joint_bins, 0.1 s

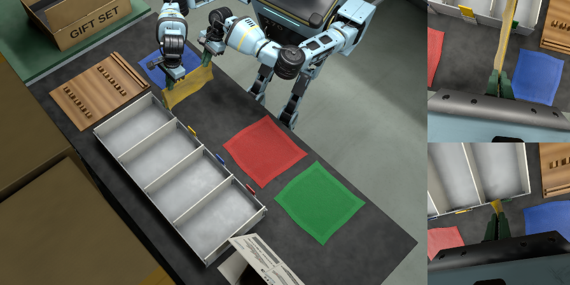R joints 115 26 -73 72 75 -100 56, 639 -193 195, 19 -4 -98, -21 -98 0, 4. L joints 121 -9 -83 85 72 -94 81, 464 -156 198, 40 -8 -91, -20 -98 0, 6. Torso joints 425. Base. Camera 1320 548 1479, -39 -30 -87, -61 79 0

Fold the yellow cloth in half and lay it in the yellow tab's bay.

128 128 128 125 128 128 125 0 128 125 128 122 128 129 125 16 128 128 128 128
